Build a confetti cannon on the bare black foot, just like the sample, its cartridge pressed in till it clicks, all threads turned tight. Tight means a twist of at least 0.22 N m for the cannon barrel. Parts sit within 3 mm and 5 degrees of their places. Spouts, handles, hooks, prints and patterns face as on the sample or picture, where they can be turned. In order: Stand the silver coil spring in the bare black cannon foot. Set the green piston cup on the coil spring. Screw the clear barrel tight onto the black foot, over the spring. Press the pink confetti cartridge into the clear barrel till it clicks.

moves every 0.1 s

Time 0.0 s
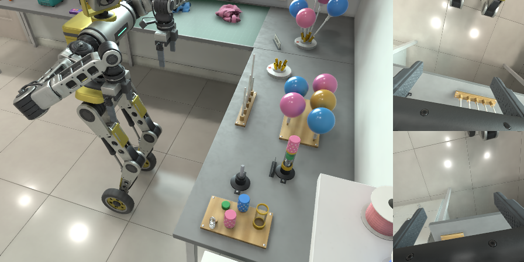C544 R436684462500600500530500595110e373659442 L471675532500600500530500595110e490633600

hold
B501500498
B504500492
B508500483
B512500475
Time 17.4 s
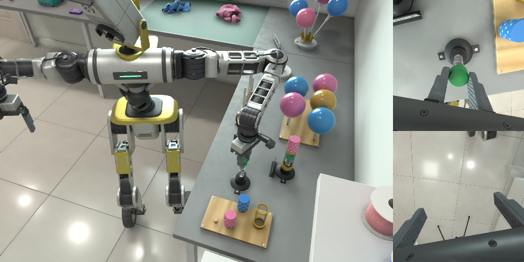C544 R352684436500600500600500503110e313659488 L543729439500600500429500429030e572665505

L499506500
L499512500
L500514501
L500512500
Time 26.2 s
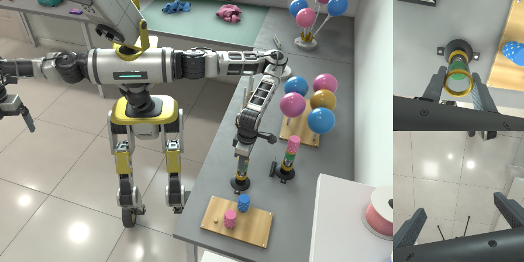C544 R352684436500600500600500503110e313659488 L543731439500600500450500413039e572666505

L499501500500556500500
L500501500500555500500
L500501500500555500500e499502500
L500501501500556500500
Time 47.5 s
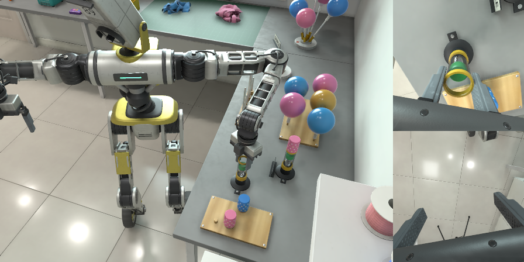C544 R352684436500600500600500503110e313661487 L543732439500600500556500417040e573664504

L500500500500554500500
L500500500500556500500
L500500500500556500500
L500500500500556500500
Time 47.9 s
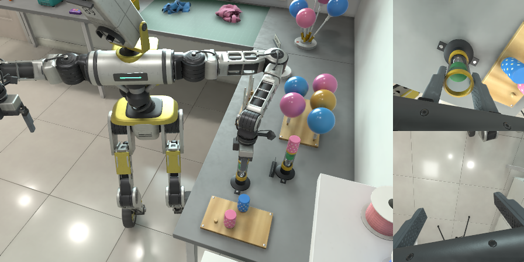C544 R352684436500600500600500503110e313661487 L543732439500600500478500402040e573663504

Re500499500 L500500500500556500500e500503501
L500500500500556500500
L500500500500556500500
L500500500500557500500
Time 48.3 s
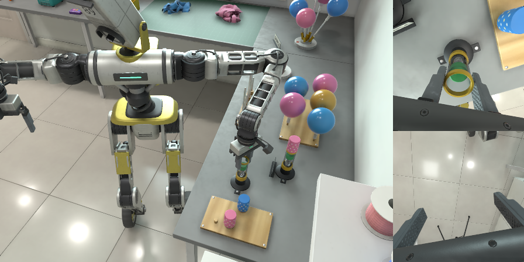C544 R352684436500600500600500503110e313661488 L543732439500600500414500450040e573664504

L500500500500557500500
L500500500500556500500
L500500500500556500500
L500500500500556500500
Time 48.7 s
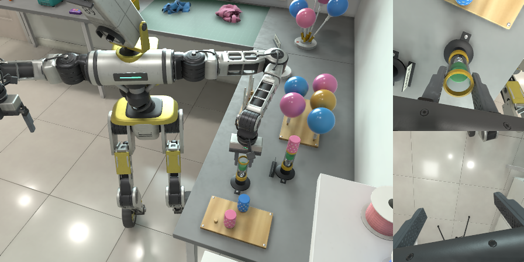C544 R352684436500600500600500503110e313661488 L543732439500600500404500530040e573664504

L500500500500556500500
Re500499500 L500500500500556500500e500503500
L500500500500556500500
L500500500500556500500
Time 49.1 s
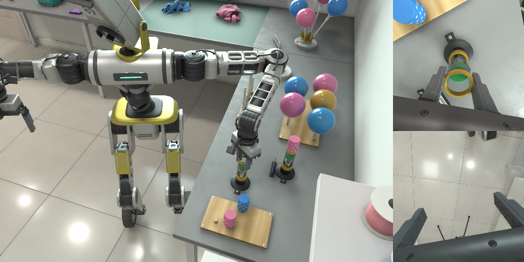C544 R352684436500600500600500503110e313661488 L543732439500600500456500590040e573664504

L500500500500557500500
L500500500500557500500
L500500500500556500500
L500500500500556500500
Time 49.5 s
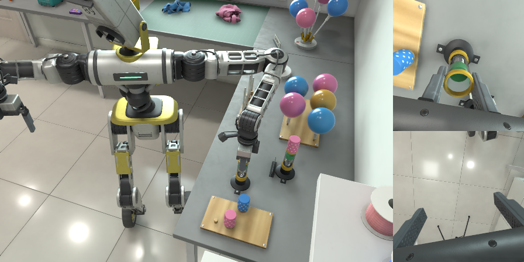C544 R352684436500600500600500503110e313661488 L543732439500600500536500593040e573664504

L500500500500556500500
L500500500500556500500
L500500500500556500500
L500500500500556500500e500502500
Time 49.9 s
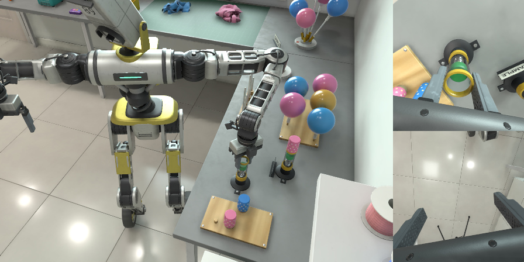C544 R352684436500600500600500503110e313661488 L543732439500600500589500546040e573663504

L500500500500557500500
L500500500500554500500
R500500500 L500500500500491500500
hold
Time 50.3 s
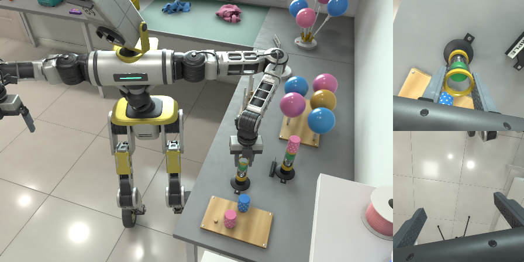C544 R352684436500600500600500503110e313661487 L543732439500600500599500511040e573663504

hold
hold
hold
L500500500500499500512
hold
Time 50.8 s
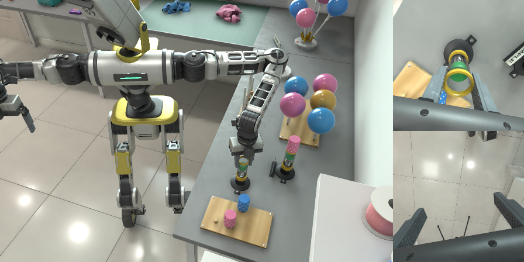C544 R352684436500600500600500503110e313661487 L543732439500600500599500516048e573663504

hold
hold
L500500500500496500500
L500500500500477500500
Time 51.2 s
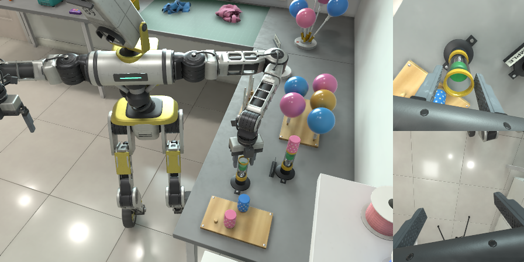C544 R352684436500600500600500503110e313661488 L543732439500600500598500519052e573663504

L500500500500457500500
L500500500500447500500
L500500500500448500500
L500500500500467500500
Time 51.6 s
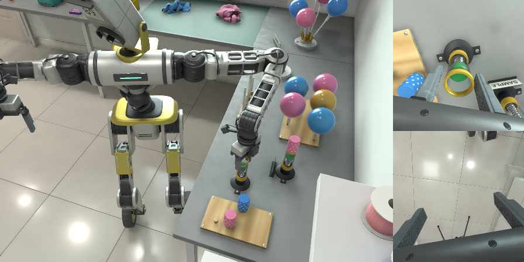C544 R352684436500600500600500503110e313661488 L543732439500600500564500577052e573663504

L500500500500487500500
hold
L500500500500500500483
hold
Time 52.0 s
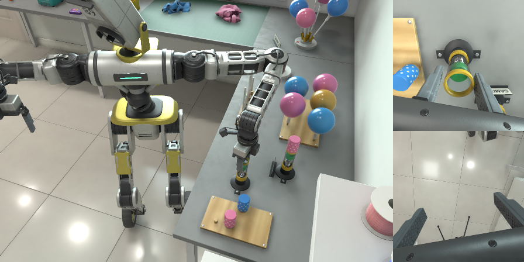C544 R352684436500600500600500503110e313661487 L543732439500600500555500584040e573663504

hold
hold
L500500500500504500493
L500500500500523500500
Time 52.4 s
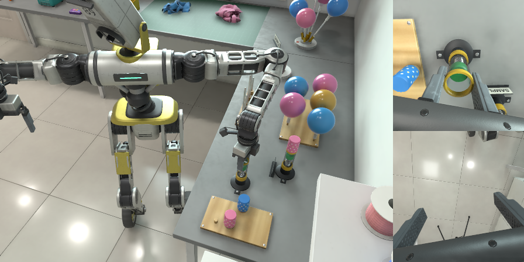C544 R352684436500600500600500503110e313661487 L543732439500600500559500581040e573663504

L500500500500544500500
L500500500500554500500
L500500500500552500500e501502501
L500500500500535500500
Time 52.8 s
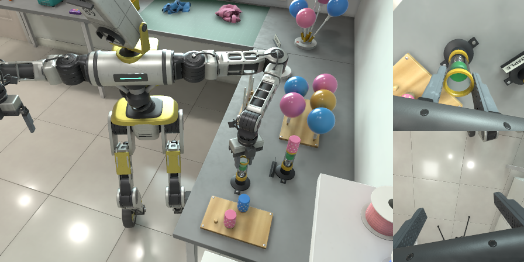C544 R352684436500600500600500503110e313662487 L543732439500600500597500526040e573663504

hold
hold
L500500501
L500500501500503500524
hold
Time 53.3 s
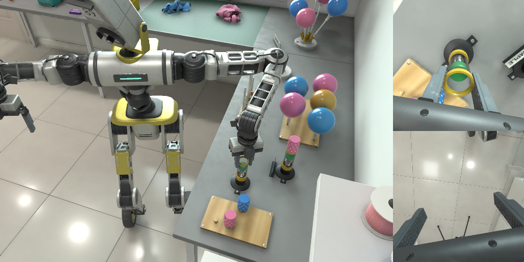C544 R352684436500600500600500503110e313662487 L543732439500600500598500520052e573663504

hold
hold
L500498500
L500489500
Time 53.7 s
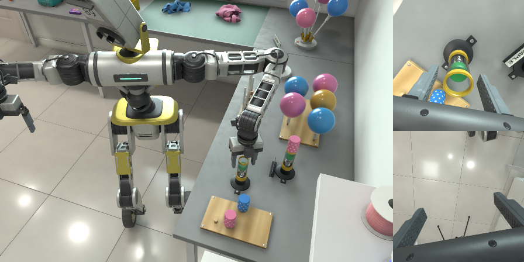C544 R352684436500600500600500503110e313662487 L543732439500600500598500518064e573663504

L499478498
L497466491
L495459482500499500500
L491463470
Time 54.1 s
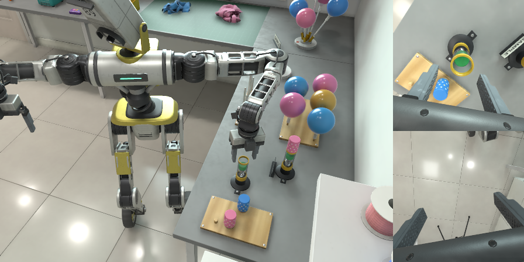C544 R352684436500600500600500503110e313662487 L542719436500600499598500519064e573663501

L487473459e498500452
Re500496503 L485485452e494497446
L485494449500499500500e489498446
L485501449e485500448
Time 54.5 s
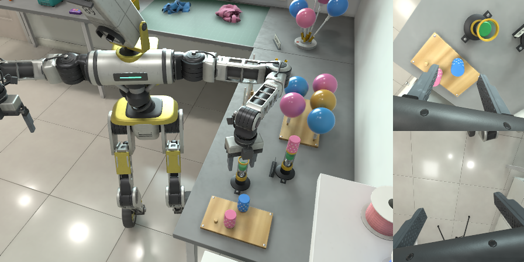C544 R352684436500600500600500503110e313661488 L536711417500600500598500520064e571663480

L485509450e482502452
L486520454e483503458
L488530460499499500500
L492539471
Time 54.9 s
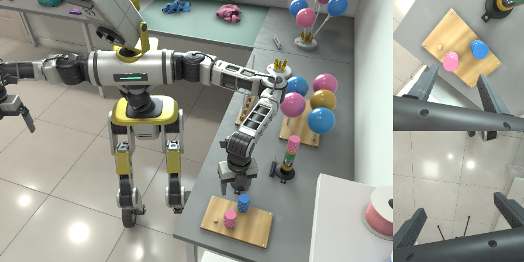C544 R352684436500600500600500503110e313661487 L530718397500600500598500521064e563664461

L495544481
L498537491
L499525497
L500513500500499500500
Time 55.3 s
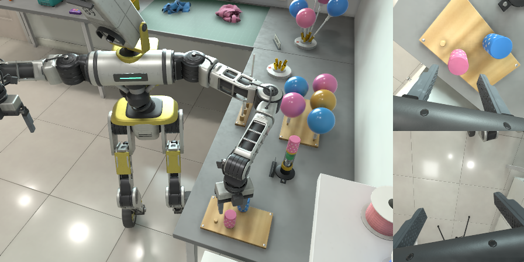C544 R352684436500600500600500503110e313661487 L528733392500600500598500521064e560670457

hold
hold
hold
L500507500
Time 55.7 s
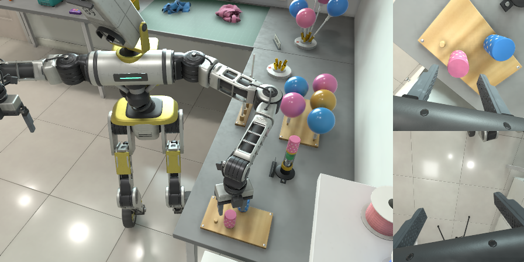C544 R352684436500600500600500503110e313661487 L528734392500600500598500522064e560670456

L500516500
L500524500
L500526500
L500522500
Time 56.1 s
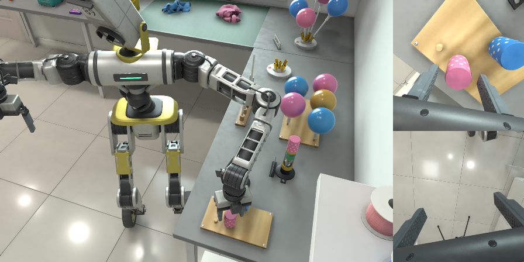C544 R352684436500600500600500503110e313661487 L528743392500600500598500522064e559673456

L500515500
L500508500
L500504500
hold
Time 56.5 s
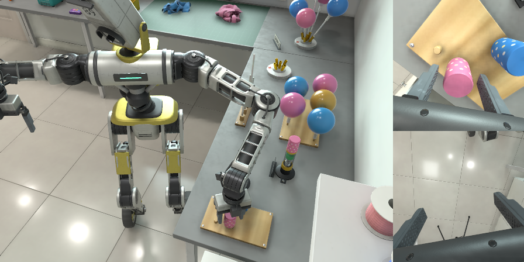C544 R352684436500600500600500503110e313661487 L528748392500600500598500522064e558675455

hold
L500500500500500500469
hold
L500501500
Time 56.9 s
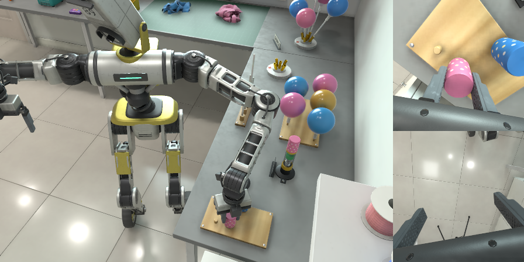C544 R352684436500600500600500503110e313661487 L528748392500600500598500522038e558675455

hold
hold
L500501500500500500493
hold
L500501500500500500504
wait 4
L500489500
L500476501500499500500
L501460502499498500500
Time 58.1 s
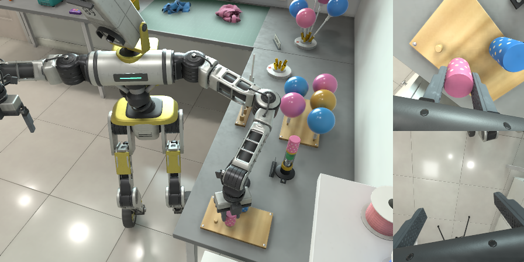C544 R352684436500600500600500503110e313661487 L528743392500600500597500522038e559673456

L501450505500498500500
L503445510500497500500
L505446515500497500500
L507452524501497500500
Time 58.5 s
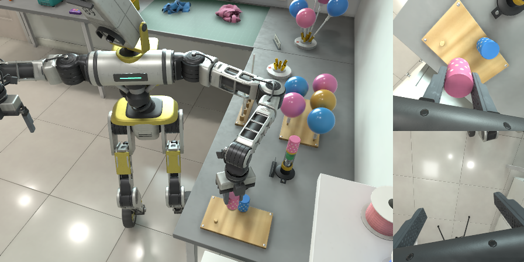C544 R352684436500600500600500503110e313661487 L530721396500600499597500526038e563666461

L510459533501498500500
L513470542500498500500
L515481548500497500500
L516492552501497500500
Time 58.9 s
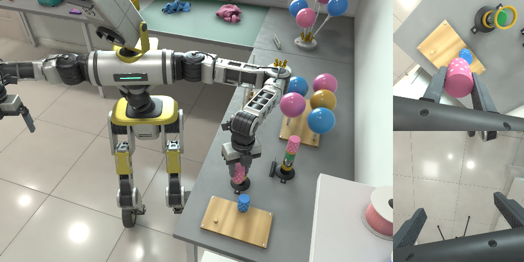C544 R352684436500600500600500503110e313661487 L535707413500600499595500530038e569663476

L516500553501497500500
L515506552501498500500
L513508547501498501500
L510511533501498501500
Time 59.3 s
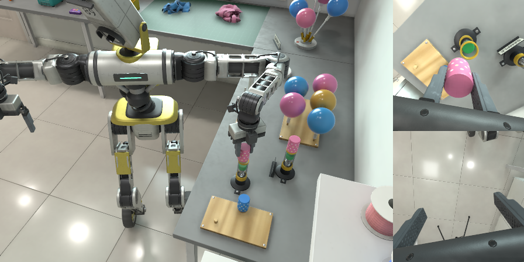C544 R352684436500600500600500503110e313661487 L541708434500600499594500533038e573663499

L506512519
L503508508
hold
hold
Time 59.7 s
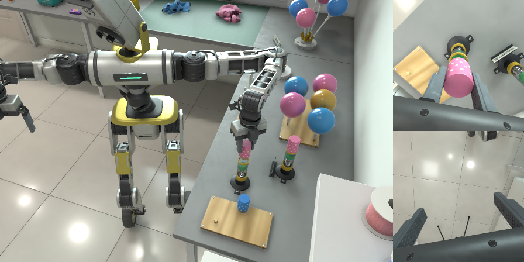C544 R352684436500600500600500503110e313661487 L543712440500600500594500534038e572663505

hold
L500505500
L499510500
L499513500
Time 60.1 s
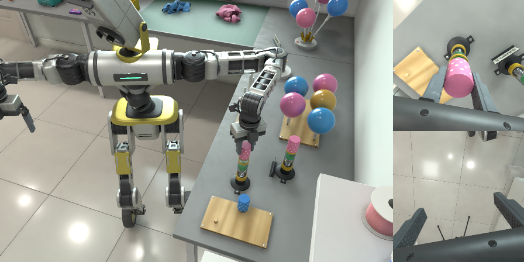C544 R352684436500600500600500503110e313661487 L543714440500600500594500534039e572663505

L500512499
L500511500
L500511500
L500510500
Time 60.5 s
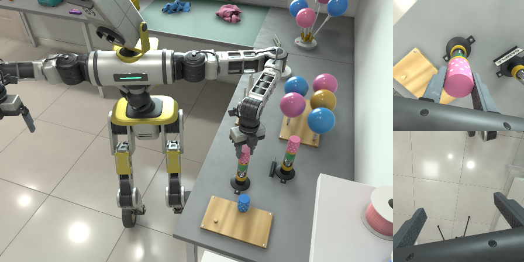C544 R352684436500600500600500503110e313661487 L543719439500600500594500534039e572663505

L500508500e501503500
L500511500500500500500e501503500
L500514500e501502500
Le501501500
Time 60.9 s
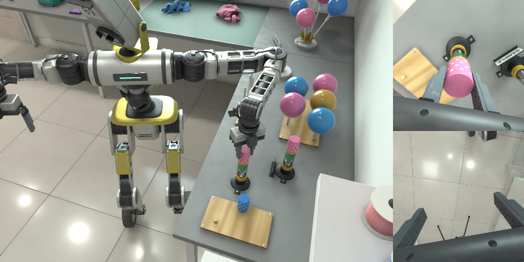C544 R352684436500600500600500503110e313661487 L543719439500600499594500534039e572663505

hold
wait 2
L499508500
L499503500
L499501500
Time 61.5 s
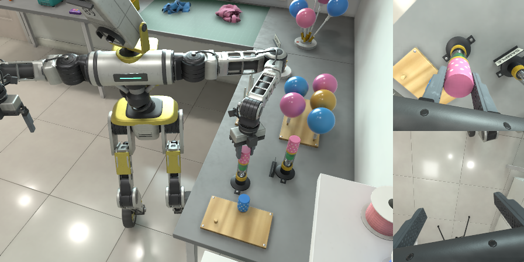C544 R352684436500600500600500503110e313662487 L543719439500600500594500534039e572663505

L499499500
L499498500
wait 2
L500500500
hold
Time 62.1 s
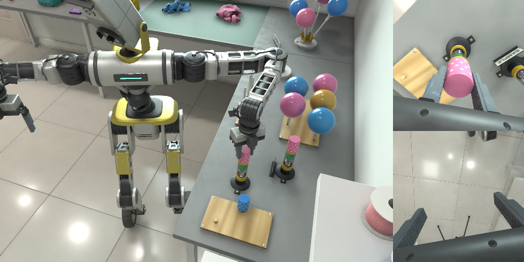C544 R352684436500600500600500503110e313662487 L543719439500600500594500534039e572663505

hold
R500501500
L500500500500500500531
hold
hold
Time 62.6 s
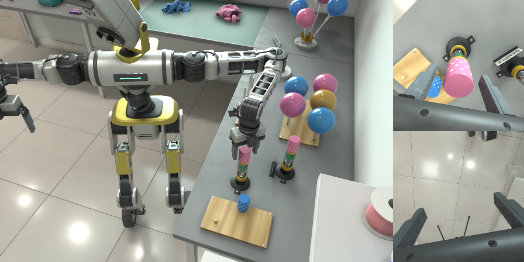C544 R352684436500600500600500503110e313662487 L543719439500600500594500534070e572663505

hold
L500498500
L499495500
L499490500
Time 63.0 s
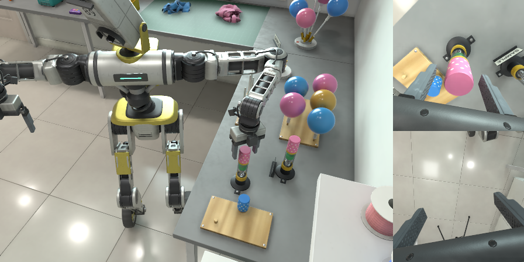C544 R352684436500600500600500503110e313662487 L543718439500600500594500534070e572663505

L500481500
L500472500
L500463500
L500462500
